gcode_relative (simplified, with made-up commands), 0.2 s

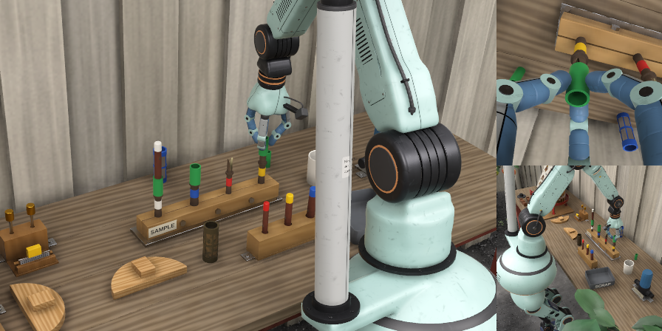R 461 -62 155, 9 -1 -100, 26 97 1, 15, tips 0 -17 146, 13 7 146, -13 7 145. Base. Camera -810 903 1046, 69 -51 -51, -56 -83 5

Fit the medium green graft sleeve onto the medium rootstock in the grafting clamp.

G91 G1 X-0.1 Y0.0 Z-4.4 A0.0 B0.0 C0.0 S0.1
